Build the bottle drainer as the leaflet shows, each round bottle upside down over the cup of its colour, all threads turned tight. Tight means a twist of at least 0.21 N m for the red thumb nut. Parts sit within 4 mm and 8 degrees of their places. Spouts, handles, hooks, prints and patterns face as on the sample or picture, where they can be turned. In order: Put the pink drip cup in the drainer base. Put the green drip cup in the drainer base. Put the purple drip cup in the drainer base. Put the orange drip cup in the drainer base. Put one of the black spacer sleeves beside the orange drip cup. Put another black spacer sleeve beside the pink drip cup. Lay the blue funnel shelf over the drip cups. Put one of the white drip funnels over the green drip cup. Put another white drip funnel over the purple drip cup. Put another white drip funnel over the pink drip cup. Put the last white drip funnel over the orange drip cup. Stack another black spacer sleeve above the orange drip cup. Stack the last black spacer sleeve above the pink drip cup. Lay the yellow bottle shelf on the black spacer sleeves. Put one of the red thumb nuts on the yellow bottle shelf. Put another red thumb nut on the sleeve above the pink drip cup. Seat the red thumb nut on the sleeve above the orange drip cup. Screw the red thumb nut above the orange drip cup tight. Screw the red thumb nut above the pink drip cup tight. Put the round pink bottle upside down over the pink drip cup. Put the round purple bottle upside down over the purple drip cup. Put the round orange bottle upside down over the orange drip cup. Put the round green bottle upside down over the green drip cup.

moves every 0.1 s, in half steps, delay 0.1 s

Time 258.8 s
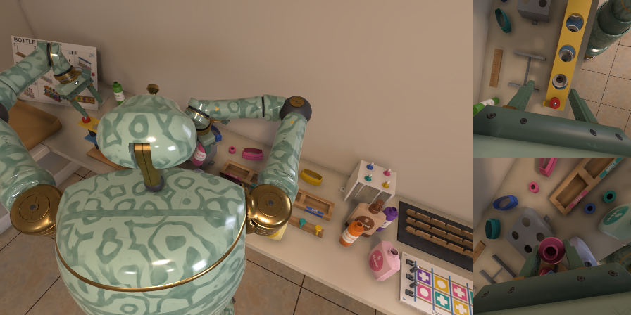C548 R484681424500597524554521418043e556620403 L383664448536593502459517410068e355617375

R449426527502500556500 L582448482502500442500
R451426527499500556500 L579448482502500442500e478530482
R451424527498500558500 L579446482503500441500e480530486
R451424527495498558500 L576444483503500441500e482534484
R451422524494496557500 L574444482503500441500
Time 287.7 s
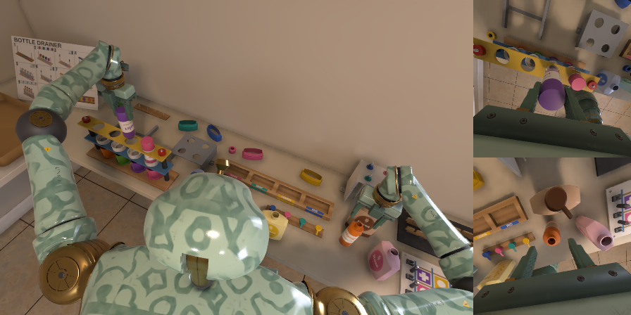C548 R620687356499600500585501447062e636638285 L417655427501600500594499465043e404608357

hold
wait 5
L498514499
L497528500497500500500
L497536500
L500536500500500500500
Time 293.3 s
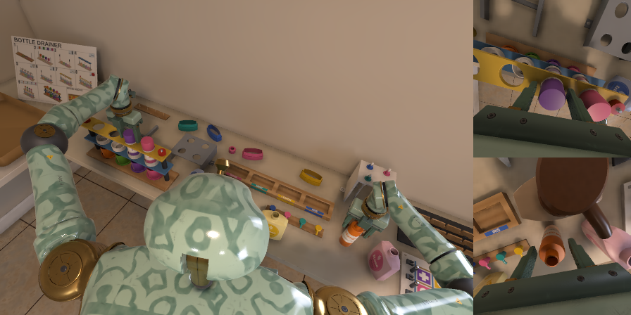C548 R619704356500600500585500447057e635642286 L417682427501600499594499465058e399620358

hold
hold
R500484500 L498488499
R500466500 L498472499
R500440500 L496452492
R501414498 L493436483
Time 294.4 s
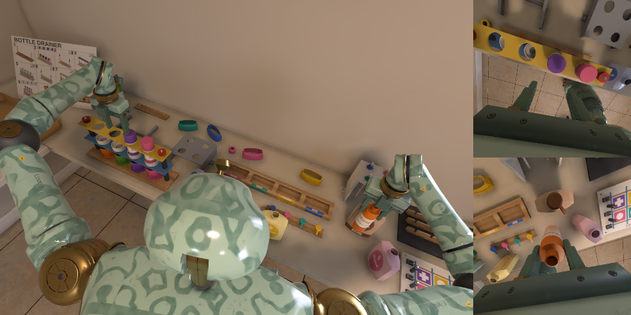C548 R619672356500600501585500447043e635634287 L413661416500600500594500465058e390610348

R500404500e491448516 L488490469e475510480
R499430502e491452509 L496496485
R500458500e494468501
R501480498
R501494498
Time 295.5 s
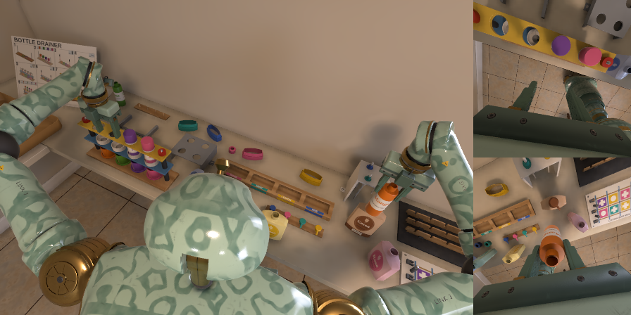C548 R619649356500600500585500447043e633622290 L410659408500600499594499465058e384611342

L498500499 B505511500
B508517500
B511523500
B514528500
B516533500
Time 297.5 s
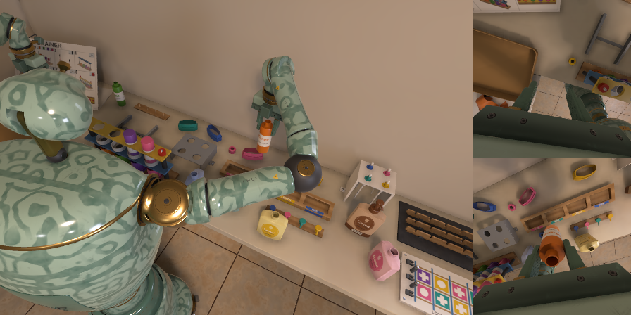C548 R535649416500600500585500447043e552622348 L325659469500600499594499465058e302611400

B522547500
B521543500
B518538500
B516533500
B514528500
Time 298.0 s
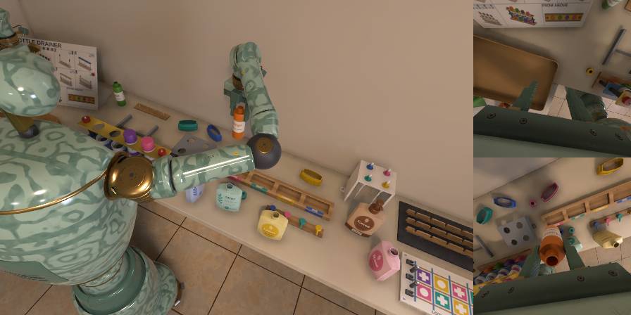C548 R514649431500600500585500447043e529622364 L304659484501600499593499464058e280611416

B512523500
B508518500
B505512500
B503506500
hold
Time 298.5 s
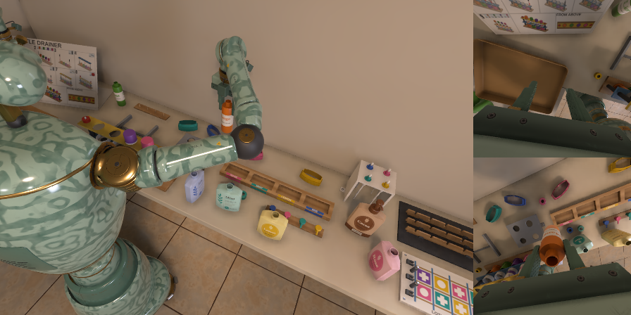C548 R504649437500600500585500447043e519622371 L295659490501600499593499464058e269611424

hold
hold
hold
hold
hold
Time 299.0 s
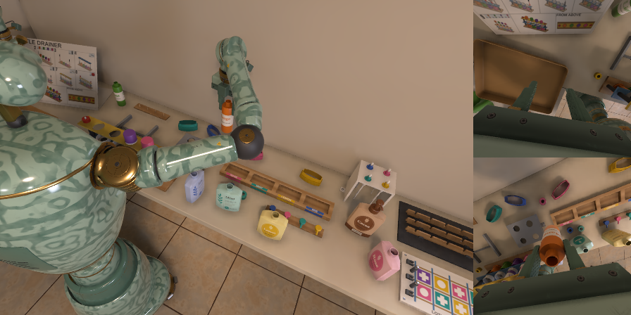C548 R505649437500600500585500447043e518622372 L295659490500600499593499464058e269611424

R498498499 L503498500500500500510
R487496505501498506500 L512496496497498493500
R469494512504496512500 L526494494496496485500
R441492524508492523500 L553492491493494473500
R413486536511486533500 L577488488489490460500
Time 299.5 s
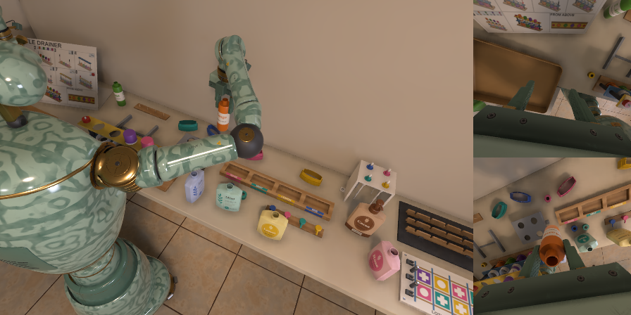C548 R500648439494600502586506449043e518622373 L300658490508600497594491466068e269611424

R394482545514484542500 L595482487488488452500
R382478549515482548500 L604478485487486446500
R375476551517482549500 L608476483483486444500
R372474552518482550500 L608474483482486443500
R375474551520484551500 L606474485480488442500
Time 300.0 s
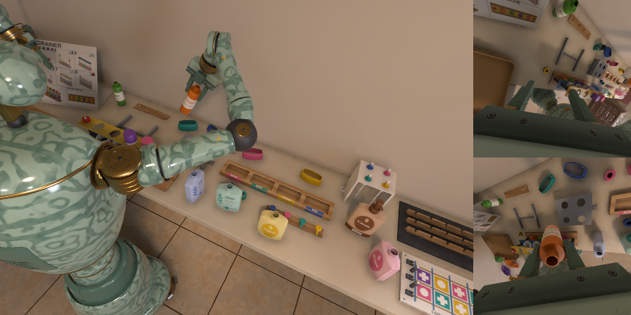C548 R469643452455589509582546467043e515628384 L326652486553584488582446481068e269617427

R376474550522484552500 L606472485480488442500e499534509
R378472551523486551500e486532527 L605470487479490443500e501532508
R378470551526488550500e467552553 L604468485477490442500
R381468550527490549500e454576561 L601468486476492444500
R381470550527490549500 L600468487476494444500
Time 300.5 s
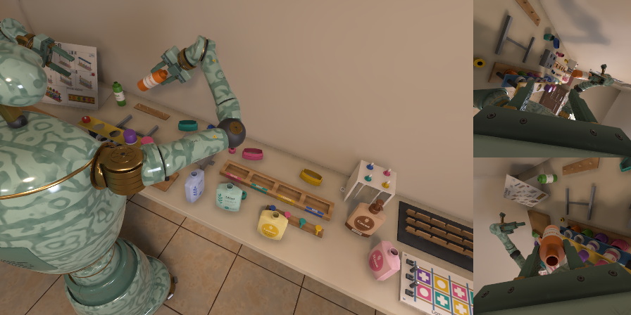C548 R436636465419556514555583490043e509639398 L355644482588543482544410502068e270627430

R392470546525492545500 L598468486476494444500
R407476537521494539500 L596468485475494445500
R434482527516496529500 L590470488477496449500
R461488517510498517500 L579474490481498454500
R481492506504498508500 L555482492486498465500
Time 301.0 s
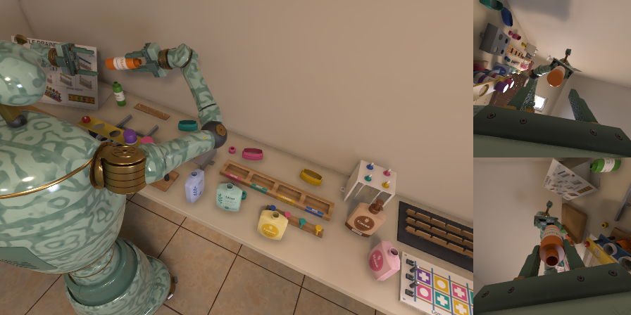C548 R412629474404523515524597509043e495654411 L380636480598493480498403523068e276641436

L532488493491498479500
L515494496495498489500
R500500500
R500500500
hold
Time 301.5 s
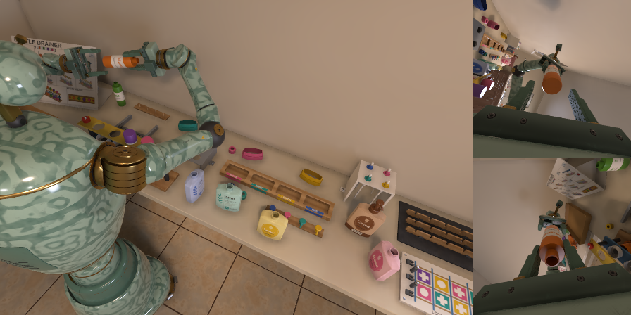C548 R410629475403521515522597510043e493656412 L386634479596478482484406529068e281649439

hold
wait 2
L508496496
L520492492
L540488489
L550488489
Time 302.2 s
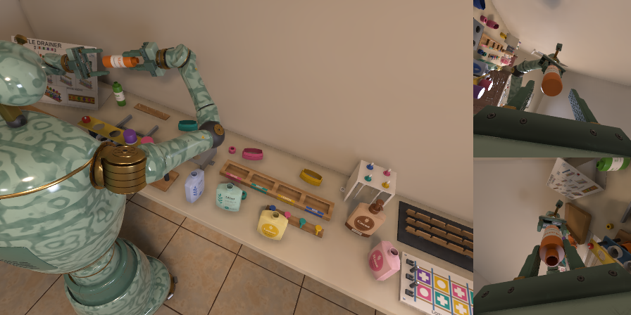C548 R410629475403521515522597510043e493656412 L389633478596478482484406529068e282648440

L544490490
L527492493
L512496496
L504498498
hold
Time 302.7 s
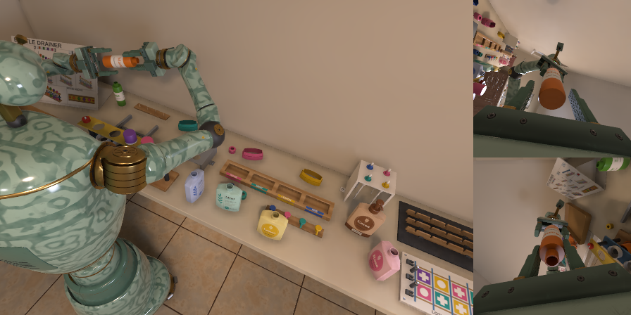C548 R410629475403521515522597510043e493656412 L398631476596478482484406529068e287648443

L498498499500500500471
hold
hold
L501500498
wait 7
R498500499502500501519
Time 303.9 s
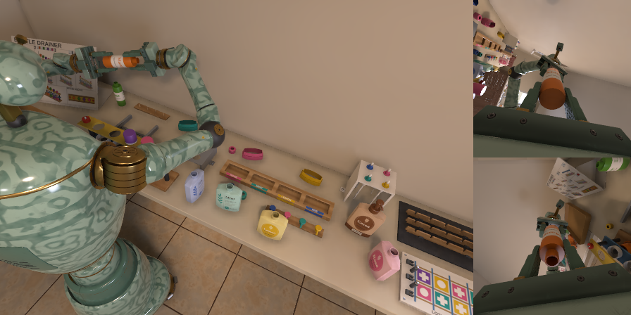C548 R410629475403521515522597510043e493656412 L398631476596478482484406529043e287649443

hold
L501498498
R501498498
R501498498
hold
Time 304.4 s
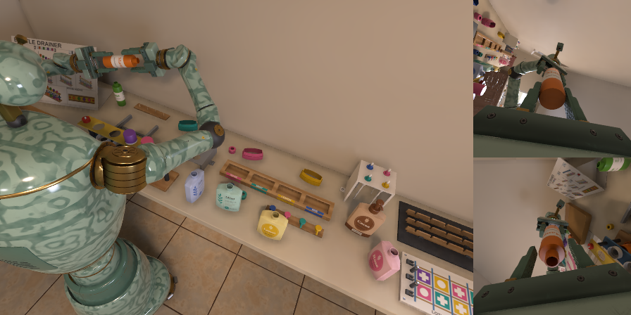C548 R410629475403520515522597510062e493656412 L398631476596478482484406529043e287648443

hold
R512496496 L487502501500500503500
R532492493 L476506500497500508500
R558490487501502496500 L476508493491500516500
R579492482501502488500 L482510484486498527500
R586504480504502473500 L489512475482498539500e469424485
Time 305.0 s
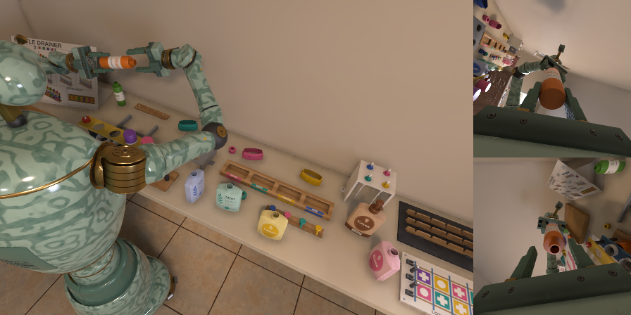C548 R417628474404521516523597510062e496655409 L394632476597483483490406532043e284646441

R578518480506504460500 L492512470478498545500
R577526481506506450500 L492514470477496550500
R580530481508508444500 L492514470476496551500
R583530480507506441500 L490512469474494550500
R586530480506506443500 L490512469477490550500
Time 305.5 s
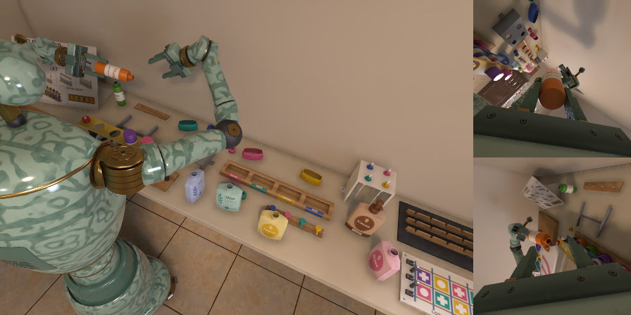C548 R440633469419554523558580514062e507641399 L392637469596522486526418552043e278623437

R584528479505504442500 L489512467478486551500
R587528478503502441500 L488510469478482551500
R587526478502502442500 L486510471482480549500
R586524480500502441500 L486510471482478549500
R578522480499502446500 L488508469482476549500e545426468
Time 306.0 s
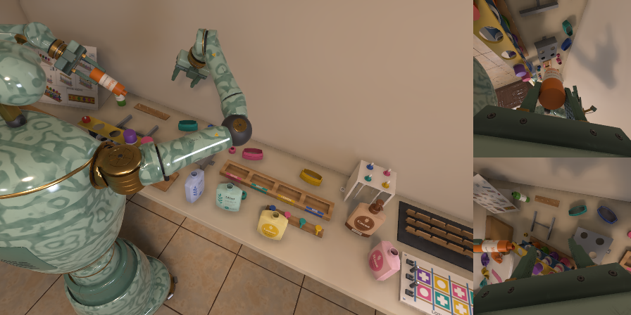C548 R463641464459587529591538514062e512629390 L388641460578561489549450572043e284597430

R569518483499500453500 L486508468485474548500e542448479
R551512487500500466500 L485508470488472548500e540460485
R530504492501500478500 L485506470489470546500e544464487
R513502495500500490500 L485508470493468544500e546470491
R503500500 L486506471496468544500e548474495
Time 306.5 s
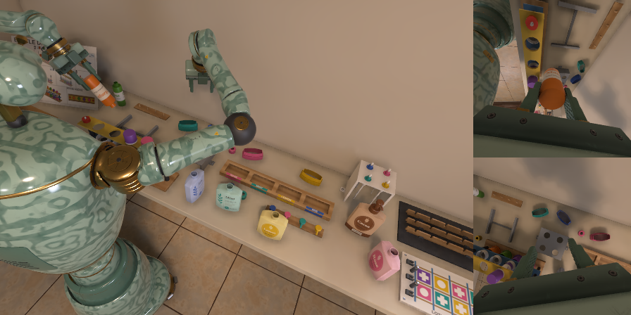C548 R480645461494595530599502514062e514624386 L384644452545589496543483589043e296582424

L485508470498468545500e553476498
L484514471497470542500e555484502
L487530476497474535500e546496511
L491544481499480526500e539506518
L494542488500488514500e526510519
